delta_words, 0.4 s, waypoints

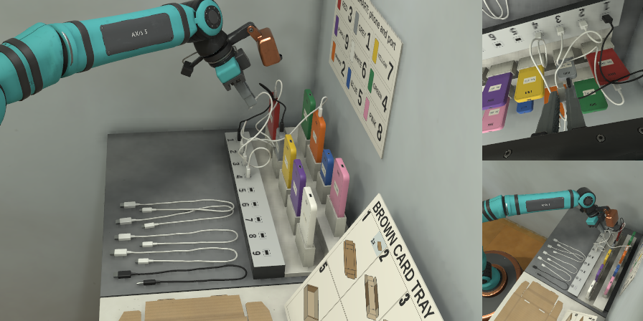R 46 752 1365, 52 85 7, -13 0 99, 11. Base. Camera 976, 2 56 83, 100 -3 0

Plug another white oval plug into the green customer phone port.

R right 67 up 33 away 22 tipaway 3 tipright 20 close 11 B500500500
